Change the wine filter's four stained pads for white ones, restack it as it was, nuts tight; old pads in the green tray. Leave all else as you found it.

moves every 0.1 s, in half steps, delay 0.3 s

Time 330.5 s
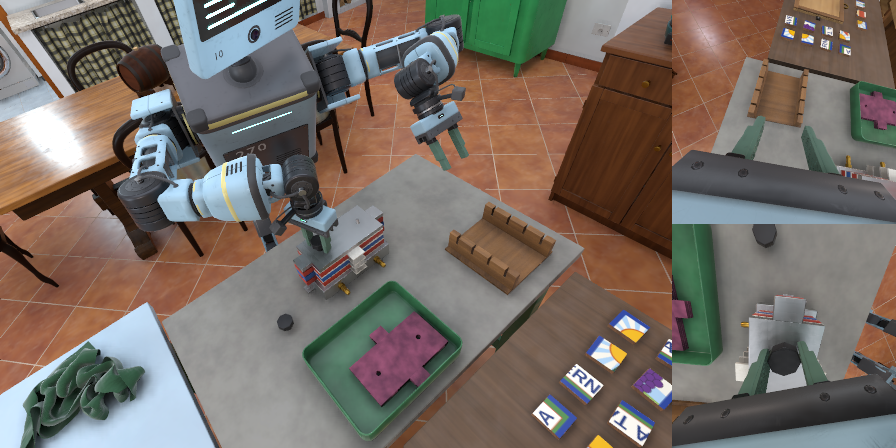C547 R464675391500600500426500568038e387618386 L552650426539577450421500438052e561616524

hold
hold
R499500502500480500514
R499500502500458500500
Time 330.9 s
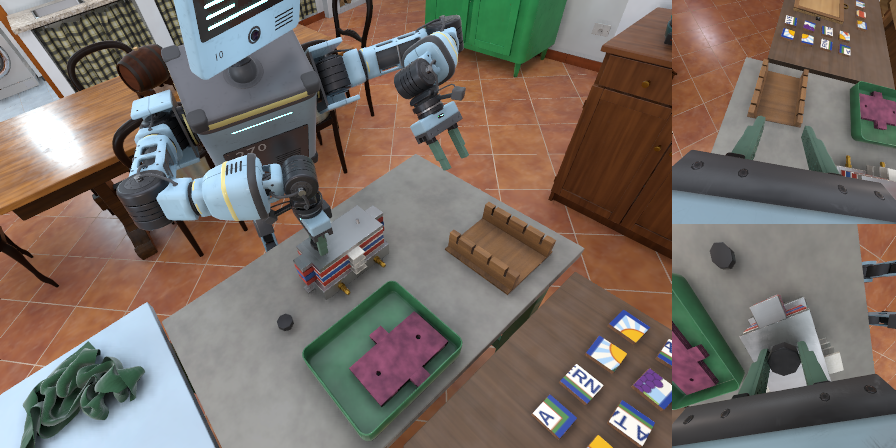C547 R464675391500600500452500588038e387618386 L552650426540577450421500438052e561617524

R500500500500434500500e500502500
R500500500500416500500
R502500501500402500500e500502500
R500500500500396500500
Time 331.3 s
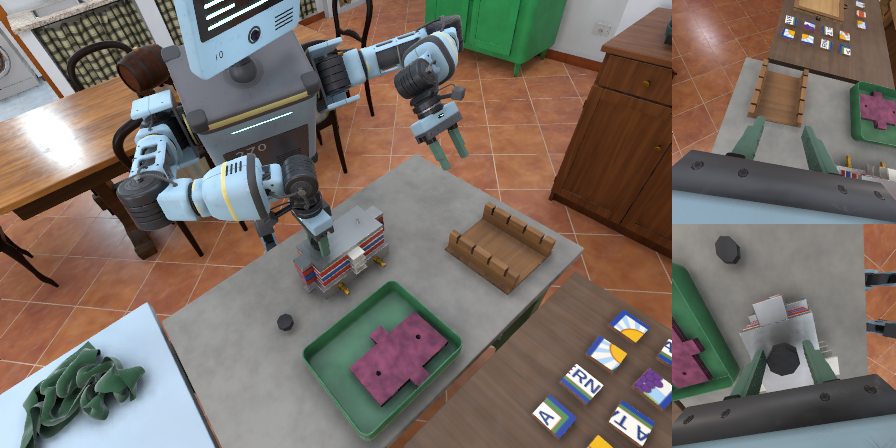C547 R464675391500600500435500576052e387618386 L552650427540577450421500438052e561616524

R500500500500392500500
R500500500500390500500e500504500
R500500500500390500500
R500500500500392500500
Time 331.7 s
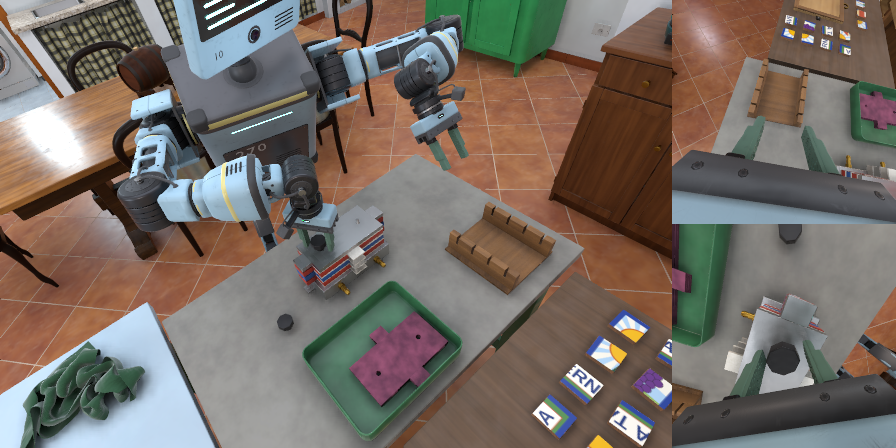C547 R464675391500600500401500511052e387620386 L552650427540577450421500438052e561616524

R500502500500390500500e498506499
R501500498498390499500
R500500500498390499500
R500500500499392502500e502500501
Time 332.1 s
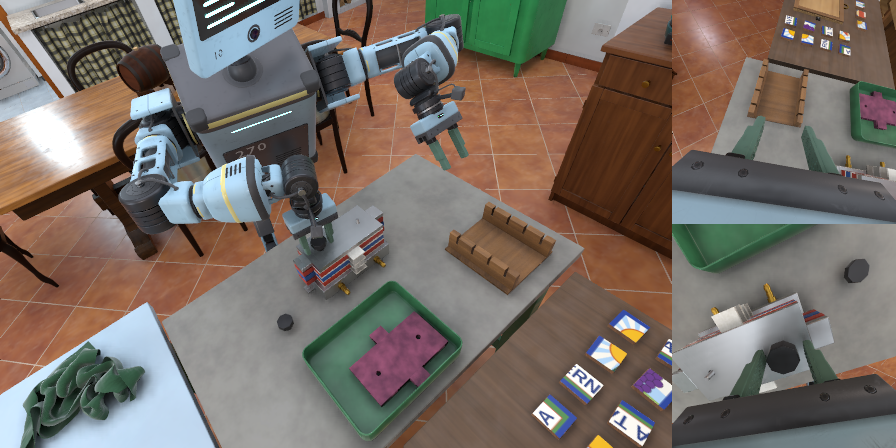C547 R464675391500600501425500434052e387621386 L552650427540577450421500438052e561616524

R500500500499392502500
R500498500500390500500
R500502500500390500500
R500500500500390500500e500500500
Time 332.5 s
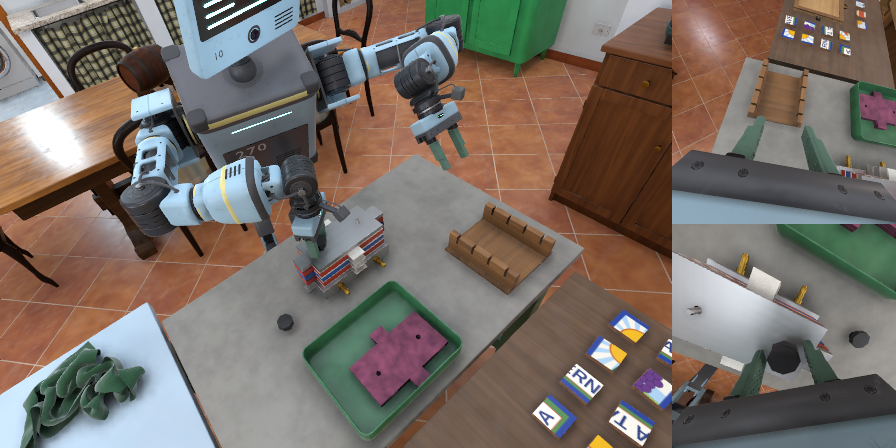C547 R464675391500600500497500400052e387621386 L552650427540577450421500438052e561616524

R500500500500390500500
R500498500498392499500
R500500500498392499500e498504499
R500500500499390502500
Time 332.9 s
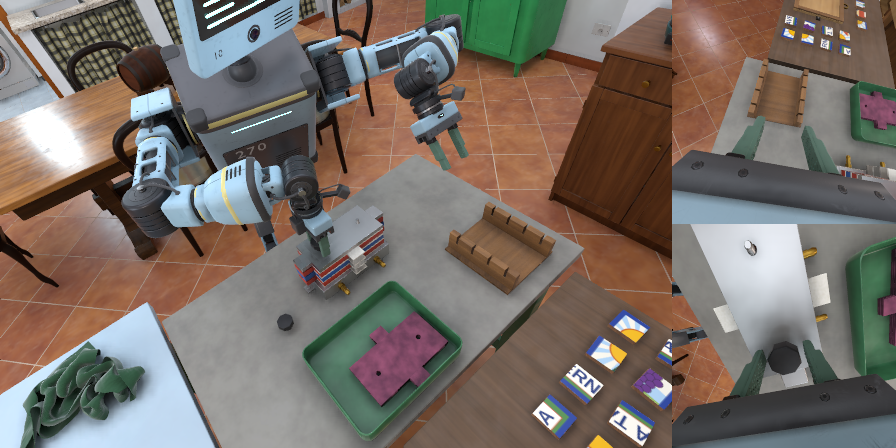C547 R464675391500600500572500431052e387623386 L552650427540577450421500438052e561616524

R500500500499390502500e502498501
R500500500500390500500
R498500499500390500500
R500502500500392500500
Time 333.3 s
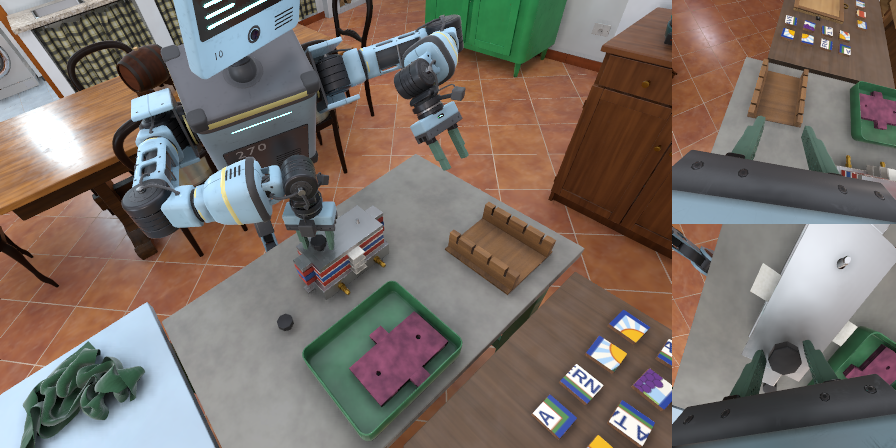C547 R464675391500600500600500506052e387623386 L552650427540577450421500438052e561616524

R500500500500400500500e500498500
R500500500500408500476
R500500500500428500500
R500500500500452500500
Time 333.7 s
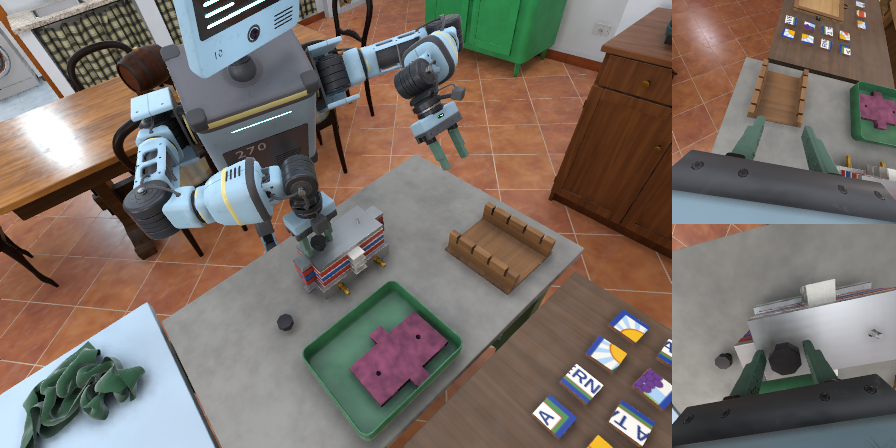C547 R464675391500600500564500577052e387624385 L552650427540577450421500438052e561616524

R500500500500490500500
R500500500500530500500
R500500500500562500500e500494500
R500502500500584500500
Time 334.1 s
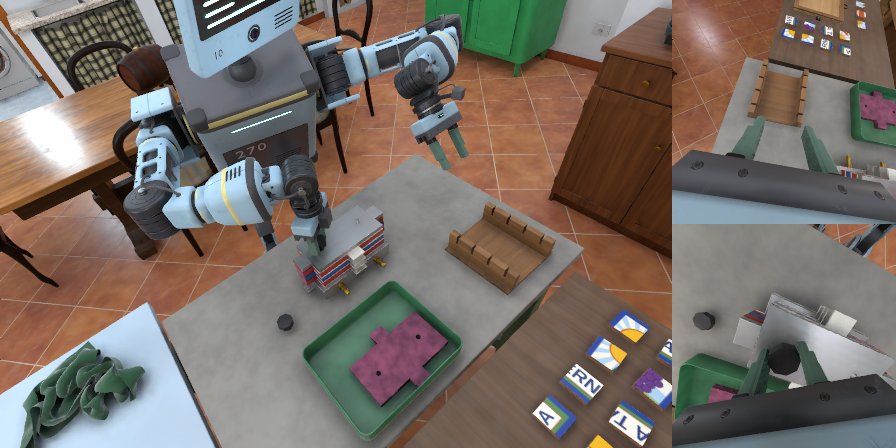C547 R464675391500600500523500597038e387625385 L552650427540577450421500438052e561616524

R500502500500598500500
R500502500500606500500e500496500
R498502499500610500500
R498502499500610500500
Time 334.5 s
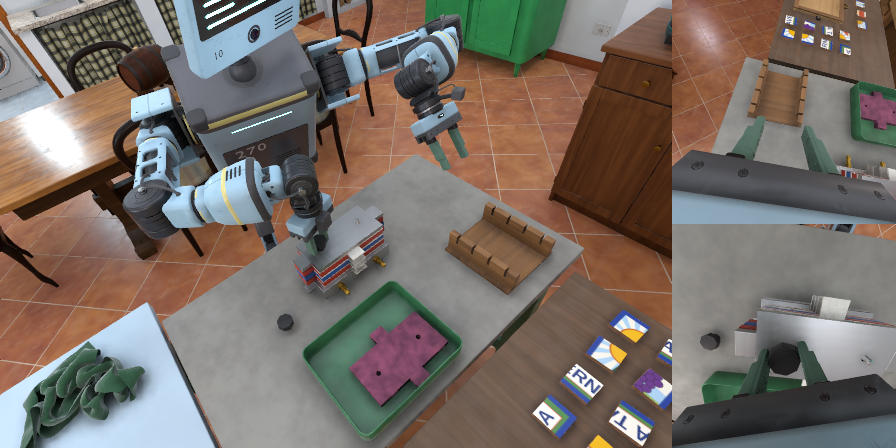C547 R464675391500600500567500574038e387624385 L552650427540577450421500438052e561616524

R498502499500610500500e500498500
R498500499500610500500
R498500499500610500500e496496500
R497502498501610498500
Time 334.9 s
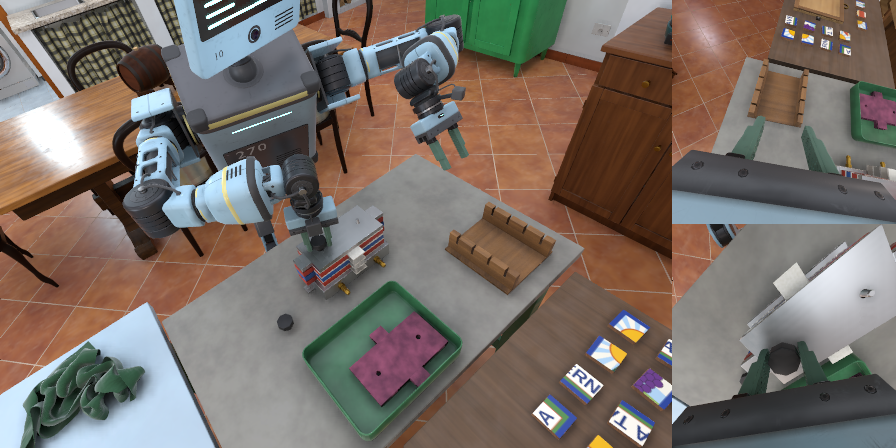C547 R464675391500600500600500501038e387623386 L552650427540577450421500438052e561616524

R497502498501610498500e494494499
R497502498500610500500
R496502500500610500500
R496502500500610500500e496494500
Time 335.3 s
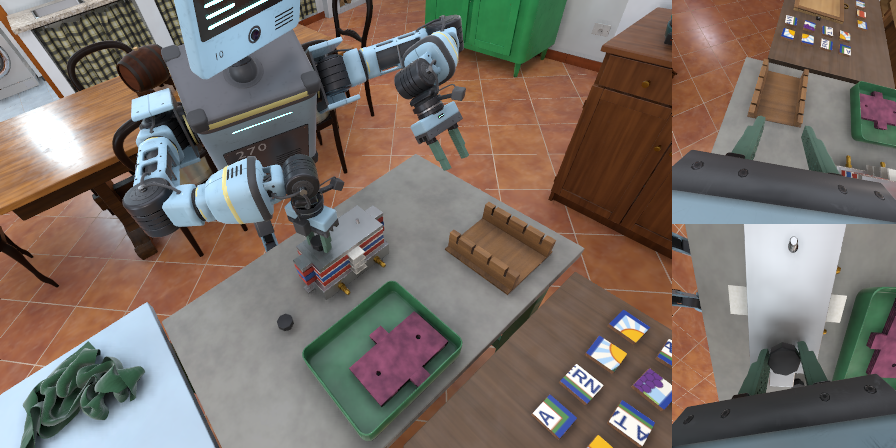C547 R464675391500600500569500427038e387623386 L552650427539577450421500438052e561616524

R496502500500610500500
R496502500500610500500
R494502501502610501500
R496502502502610501500e502490501
